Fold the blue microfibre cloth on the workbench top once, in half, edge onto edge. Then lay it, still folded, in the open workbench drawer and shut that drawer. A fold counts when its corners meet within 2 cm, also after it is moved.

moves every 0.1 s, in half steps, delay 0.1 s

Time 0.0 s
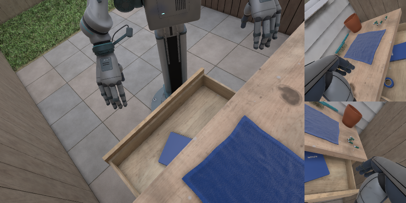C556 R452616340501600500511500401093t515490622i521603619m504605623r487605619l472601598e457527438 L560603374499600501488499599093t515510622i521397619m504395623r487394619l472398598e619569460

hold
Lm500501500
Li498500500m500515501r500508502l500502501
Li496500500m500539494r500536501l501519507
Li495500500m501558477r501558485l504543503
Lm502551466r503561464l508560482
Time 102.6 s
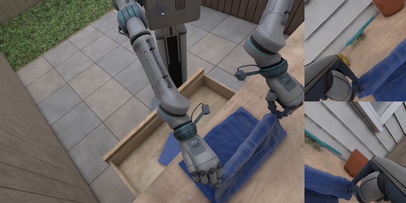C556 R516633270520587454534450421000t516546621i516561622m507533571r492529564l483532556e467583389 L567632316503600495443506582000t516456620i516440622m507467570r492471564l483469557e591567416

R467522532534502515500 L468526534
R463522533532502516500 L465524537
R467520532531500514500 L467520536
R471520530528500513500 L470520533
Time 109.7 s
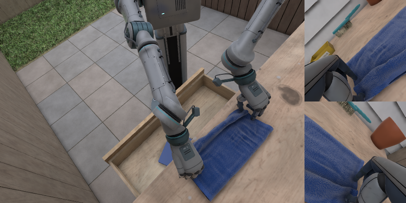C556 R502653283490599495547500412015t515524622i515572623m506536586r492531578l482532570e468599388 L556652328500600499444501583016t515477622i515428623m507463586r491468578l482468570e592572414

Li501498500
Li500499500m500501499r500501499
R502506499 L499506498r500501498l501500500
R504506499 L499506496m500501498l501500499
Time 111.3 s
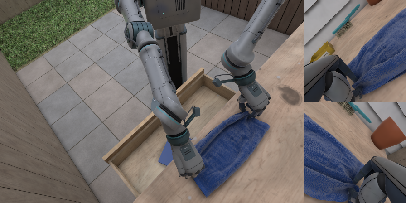C556 R502653283490599495547500412000t516537619i517559621m507534579r492530572l483531564e469599388 L556652328500600499444501583000t516463619i516440621m507466579r492470572l483469563e592572414

Rt502512496i502486496m500499496r500499496l501500496 Lm500501496r500501496l500500496
Rt502513495i502485495m500499496r500499496l501500497 Lt501485494i503517494m500501496r500501496
Rt502514495i502484495m500499496r500499496l500500497 Lt502479493i504521493m500501496r500500496l500500498
Rt502515494m500499496r500500496 Li504521492m500501496r500500496
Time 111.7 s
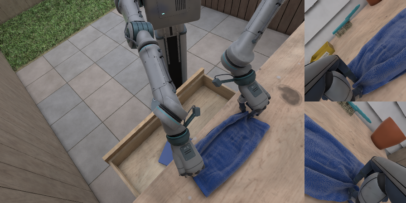C556 R502653283491599495547500412000t515537619i516559621m507533575r492529568l484531559e469599388 L556652328500600499444501583000t516462619i516441622m507467574r492472567l483469558e592572414

Ri503483494m500500496 Lm500500497
Rt502518493i503480493r500500497 Lt502480492i504522492r500500497
Rr500500497 Ll501500500
Lm500500499
Rt503520492i504479492
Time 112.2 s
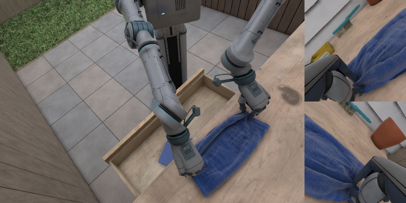C556 R502653283491599495547500412000t515538620i516559622m507532570r492528564l483531557e469599388 L556652328500600499444501583000t516461621i516440622m507468571r492472564l483469557e592572414

hold
Ri504478492
hold
hold
Rt502520492
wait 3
R499500498 L501500497
R499494498 L502494499
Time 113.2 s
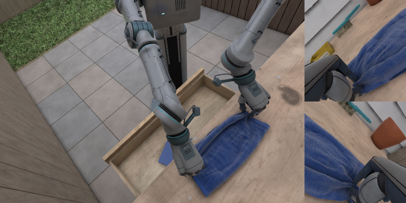C556 R502653283490599495547500412000t515539621i516559622m507533570r492528564l483531557e469599388 L556652328500600499444501583000t516460621i516440622m507468570r492472564l483469556e592572414

R501484497 L502486499
R501472497e495500498 L500476500
R499468498e490508497 L500468500
R497472499 L500470500
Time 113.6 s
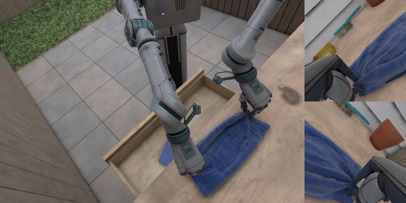C556 R502649283490599495547500412000t515539621i516559622m507533570r492528564l483531557e469597388 L556648328500600499444500583000t517460621i516440622m507468570r492472564l483469556e592571415

R500478500 L500478500
R502486499 L500486500
R502494499e506486500
R500498500e504488500
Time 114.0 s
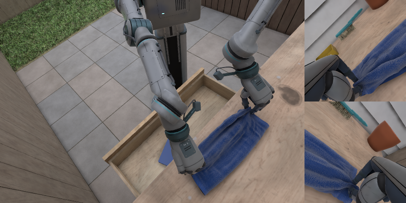C556 R502645283491599495547500412000t515539621i516559622m507533570r492528564l483531557e468596388 L556644328500600499444500583000t517460621i516440622m507468570r492472564l483469556e592568416

Re500498500
hold
hold
hold
hold
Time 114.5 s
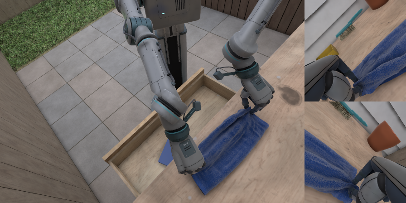C556 R502645283491599495547500412000t515539621i516559622m507533570r492528564l483531557e469595388 L556644328500600499444500583000t517460621i516440622m507468570r492472564l483469556e592568416

hold
R493492503499500496500 L490492508499500498500
R482484509497498493500 L480484516497498497500
R477478517497498493500 L474480521494498496500
R462470525496496489500 L457470533492496495500
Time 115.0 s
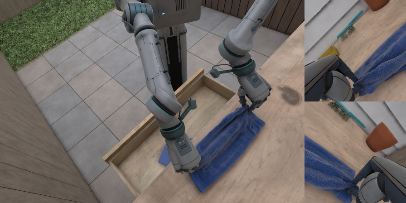C556 R500643284494600494547497412000t515539621i516559622m507533570r492528564l483531557e471583390 L554642330502600498443503582000t517460621i516440622m507468570r492472564l483469556e591566417

R446460533494494483500 L439458547488496492500
R433466543490494480500e435394531 L425466556486496490500
R427488551488496481500 L420484560485496489500
R429518550488496485500 L424512554488498490500
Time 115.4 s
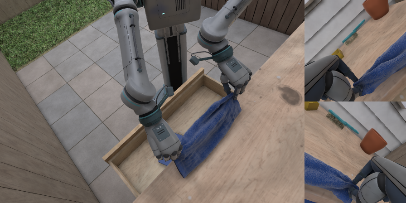C556 R489635291506599487549486414000t515539620i516559622m507533570r492528564l483531557e463562395 L541635340508599488441514580000t517460621i516440622m507468570r492472564l483469556e586559418

R437546543488498490500 L430540546488500490500
R459568526492498495500 L455564528491500493500
R484580508 L482578509t501481491
R500586496 L503586497
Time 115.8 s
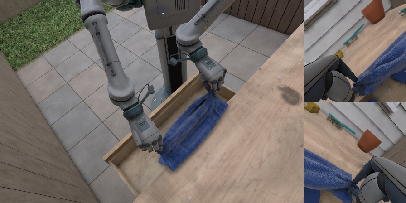C556 R478645299513597480549476416000t515540620i516559622m507533570r492528564l483531557e437557398 L529645349515597480442525578000t517460621i516440622m507468570r492472564l483469556e574557413

R508588493 L510588492e492554467
R499578503506500504500 L499576503507500506500
R481564518514500510500 L483562517515500511500
R473546530522500513500 L471548530521500516500
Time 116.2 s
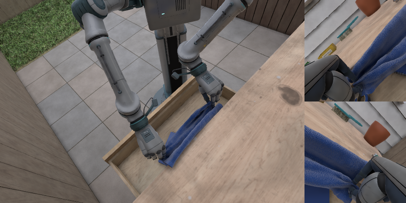C556 R478663299510598483550481415000t515540620i516559622m507533570r492528564l483531557e433570392 L529662349512598484441520578000t516460621i516440622m507468570r492472564l483469556e571567406

R465538539527500515500 L464540541525500521500
R461534543530500518500 L463536544527500522500
R455536545531500520500t502520491i504477491 L459536543529500521500i504523492
R459536539528500517500t502521491 L461538538527500520500
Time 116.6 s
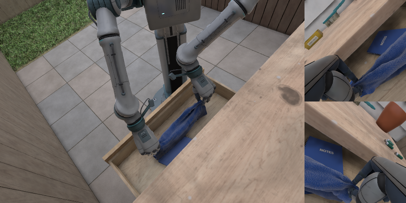C556 R470672309498600504551504414000t516539621i516558622m507533570r492528564l483531557e446568391 L520671358498600503440496580000t516461621i516441622m507468570r492472564l483469556e574574404

R466538534523500515500 L466542534522502517500t501478490i504523491
R479542523514500510500 L479542523512502510500
R490544512t502522490 L489542511
R498540501497500499500 L500538500497500499500t501477489
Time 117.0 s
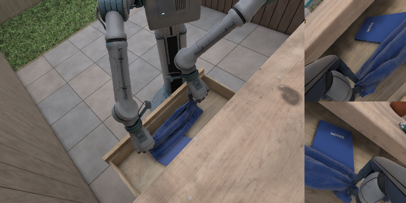C556 R463681316490598518550520416000t516538622i517558621m507533570r492528564l483531557e454571390 L514680365488598516441480578000t517462622i517442622m507468570r492472564l483469556e575582403

R506536493494500496500 L506536493494500496500
R509532490492500497500 L511532489492500497500
R511530489492500497500 L511530489494500496500i503523491
R509522490 L510522492496500495500
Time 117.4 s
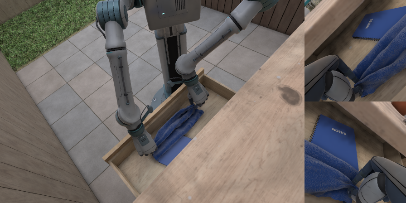C556 R464689314492599514550516415000t516539621i517558622m507533570r492528564l483531557e451576388 L515688363490599513441484579000t517461622i517442622m507468570r492472564l483469556e573586401

R506516493 L506516493
R505508496 L503510497
R502506499
hold
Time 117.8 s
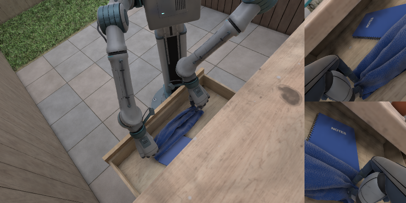C556 R465691313493599512550514414000t516539621i517558622m507533570r492528564l483531557e450580387 L516690362492599511441486579000t518461622i518441622m507468570r492472564l483469556e572588401

hold
R503492497497500497500 L503492497497500499500
R507476495494500496500 L506478493494500496500
R509458490490500495500 L509460490491500493500e504476505
R511442489486500492500 L512442487488500492500e505462509
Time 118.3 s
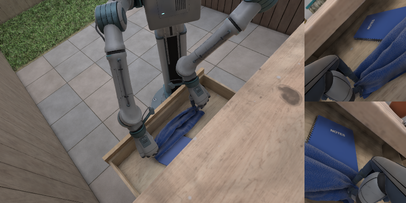C556 R466689312494599510550512414000t516539621i517558622m507533570r492528564l483531557e449578387 L517688361493599509441489580000t518461622i518441622m507468570r492472564l483469556e572586401

R512434487486500490500 L516432485486500490500
R515434484483500489500 L517432483485500489500
R521436477480500486500 L521434477482500486500
R526440473477500485500 L525438471478500483500
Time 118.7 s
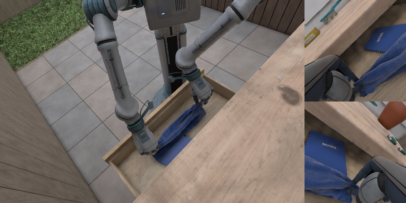C556 R469675309500600499550499414000t516539621i517559622m507533570r492528564l483531557e441570391 L521674358500600499440501580000t518461621i518441622m507468570r492472564l483469556e572576403

R527442470475500484500 L527440469478498481500
R528452472475500484500 L525450471478500481500
R528476477475498484500 L525472476476500481500
R524496478475498484500 L523492476476500481500
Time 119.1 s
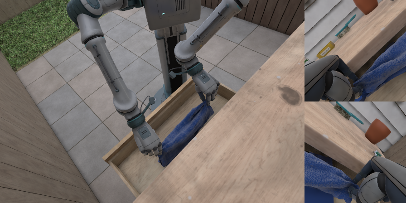C556 R476663302511598481549478416000t516540621i517560622m507533570r492528564l483531557e426571393 L527662351513598482442522578000t518460621i518441622m507468570r492472564l483469556e569567406

R512506481478500487500 L514504482479500484500
R503506484484502491500 L508506488486500490500
R502502493492502495500 L505504496493500494500
R502500499
